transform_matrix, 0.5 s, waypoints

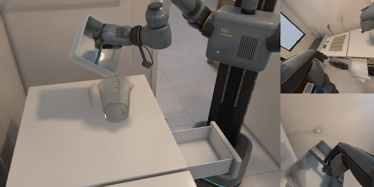R 662 -351 392, -24 -80 -55, 68 -54 49, 4, tips 16 33 123, 24 54 124, 6 53 125, -13 50 121. L 473 186 548, 0 0 -100, -100 0 0, 96, tips 17 13 122, 29 -106 123, 6 -107 125, -18 -107 121. Camera 1290 203 760, -70 -43 -57, -53 85 1
right matrix: 0.690 0.684 -0.235 0.662 0.263 -0.540 -0.799 -0.351 -0.674 0.490 -0.553 0.392; gripper: 0.004; thumb: 0.016 0.033 0.123; index: 0.024 0.054 0.124; middle: 0.006 0.053 0.125; ring: -0.013 0.050 0.121
left matrix: 0.001 -1.000 -0.001 0.473 -1.000 -0.001 0.000 0.186 0.000 0.001 -1.000 0.548; gripper: 0.096; thumb: 0.017 0.013 0.122; index: 0.029 -0.106 0.123; middle: 0.006 -0.107 0.125; ring: -0.018 -0.107 0.121

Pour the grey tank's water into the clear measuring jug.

right matrix: 0.678 0.695 -0.240 0.663 0.214 -0.499 -0.839 -0.344 -0.703 0.518 -0.488 0.393; gripper: 0.000; thumb: 0.020 0.070 0.105; index: 0.022 0.033 0.114; middle: 0.006 0.045 0.121; ring: -0.013 0.045 0.117
left matrix: 0.001 -1.000 0.000 0.472 -1.000 -0.001 0.000 0.187 0.000 0.000 -1.000 0.549
